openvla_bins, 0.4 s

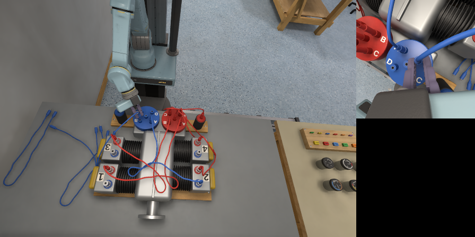R -174 -22 770, 31 82 48, -78 50 -36, 13. Base. Camera 883, 10 -46 -88

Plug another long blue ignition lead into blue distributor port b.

127 129 131 128 128 128 0 128 128 128
